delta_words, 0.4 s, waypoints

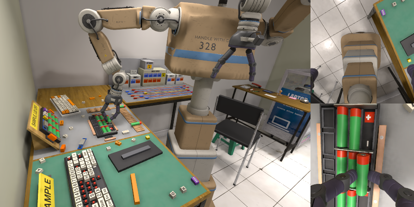R -210 440 792, -23 97 -3, 83 21 52, 11, tips 0 -14 146, 0 14 146. L 294 103 578, 0 100 0, -99 0 -10, 126, tips 0 75 146, 0 -74 147. Base. Camera 482, 4 38 92, 99 -11 0

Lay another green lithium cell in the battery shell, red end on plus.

R right 1 down 5 near 1 tipaway 0 close 11t500515494i500478490 L right 0 tipaway 0 B500500500
